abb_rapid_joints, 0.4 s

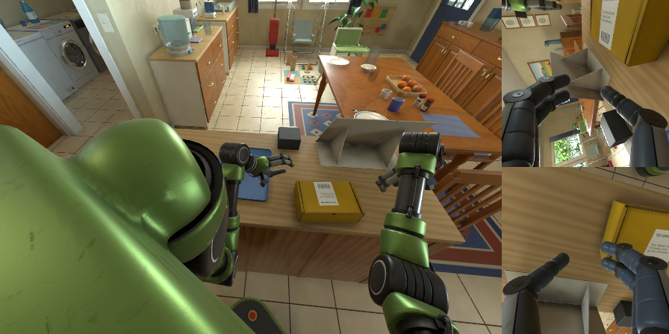R joints -27 54 62 -28 -86 -129, 733 70 1001, 5 10 -99, -89 45 0, 40, tips 0 -30 145, 12 28 147, -12 28 146. L joints 42 2 134 30 -110 -56, 502 364 1009, 87 -40 -28, -17 28 -94, 40, tips 0 29 145, 12 -28 147, -12 -28 147. Torso joints 555. Base. Head 51 48. Camera 84 63 1559, 42 52 -74, 78 -63 0
T_ROB_R: MoveAbsJ [-27.3,54.1,62.2,-27.9,-86.4,-129.5], vmax, fine, tool0;
T_ROB_R: g_MoveTo 40.2;
T_ROB_R: Set_thumb [0.0,-29.6,145.3];
T_ROB_R: Set_index [11.5,27.7,146.8];
T_ROB_R: Set_middle [-11.5,27.6,146.2];
T_ROB_L: MoveAbsJ [41.8,1.6,133.5,29.7,-110.0,-56.0], vmax, fine, tool0;
T_ROB_L: g_MoveTo 39.6;
T_ROB_L: Set_thumb [0.0,28.9,145.2];
T_ROB_L: Set_index [11.5,-27.8,146.9];
T_ROB_L: Set_middle [-11.5,-27.7,146.8];
Set_torso [554.8];
Set_base [0.0,0.0,0.0];
Set_head [50.8,47.8];

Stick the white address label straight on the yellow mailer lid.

Stop;
